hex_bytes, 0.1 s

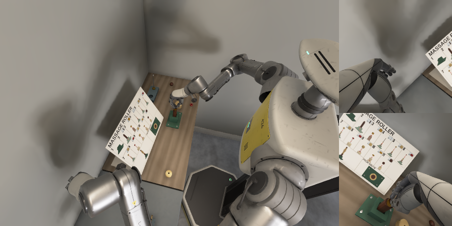R 73 830 681, 0 100 -1, -97 0 23, 0, tips 18 45 132, 25 58 134, 7 58 134, -11 44 69. L -242 643 142, 0 100 0, 92 0 -40, 104, tips 9 10 133, 25 -112 135, 7 -113 135, -11 -113 131. Base. Camera 982, 3 80 60, 100 -4 0

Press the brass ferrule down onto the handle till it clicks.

8057FC820800800800EE8800800800800800800800800800800800800800800800800800800000800800800800800800800800800800800800800800800
